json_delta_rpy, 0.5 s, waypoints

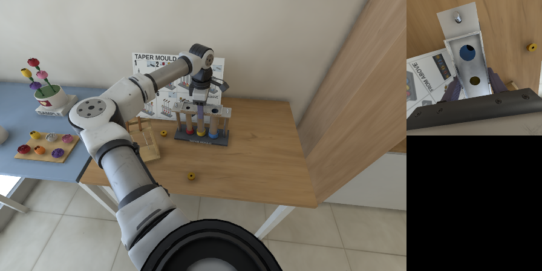R 810 70 940, -1 -1 -100, -100 6 1, 56. Base. Head 6 50. Camera 246 8 1458, 64 7 -77, 10 -99 0

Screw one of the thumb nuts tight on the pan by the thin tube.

{"arm": {"position": {"x": 0.8, "y": 1.2, "z": -2.3}, "rotation": {"roll": 0.1, "pitch": 0.0, "yaw": 0.1}, "grip": 0.60}}
